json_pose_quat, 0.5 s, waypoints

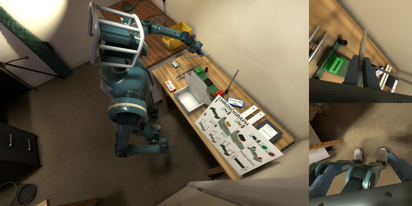R 203 -210 625, 12 43 -90, 12 -90 -41, 104. L 529 365 1011, 66 -18 -73, 58 -49 65, 10. Base. Camera 260 -511 1896, -11 47 -87, 99 -1 -13
{"right": {"position": [0.203, -0.210, 0.625], "rotation": [0.216, -0.973, -0.048, -0.071], "gripper": 0.104}, "left": {"position": [0.529, 0.365, 1.011], "rotation": [0.252, 0.820, 0.438, 0.267], "gripper": 0.010}, "base": [0.000, 0.000, 0.000]}

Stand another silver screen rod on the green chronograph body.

{"left": {"position": [0.572, 0.329, 1.033], "rotation": [0.348, 0.768, 0.517, 0.147], "gripper": 0.000}}
